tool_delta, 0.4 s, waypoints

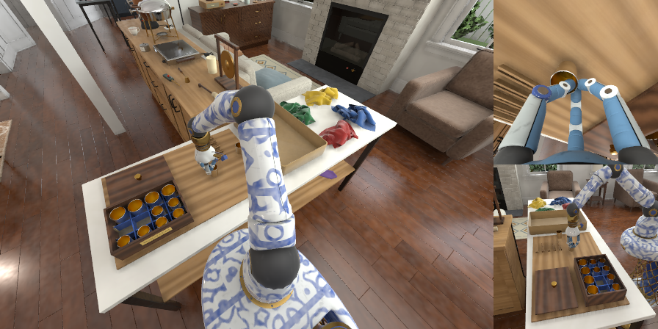R -175 693 544, 0 100 1, -77 0 -64, 4, tips 0 -10 147, 9 6 147, -8 5 148. Base. Camera 756, 0 77 64, 100 0 0

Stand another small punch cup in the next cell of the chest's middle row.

R501501492500500500509t500520487i478486483m523485481 B500500500
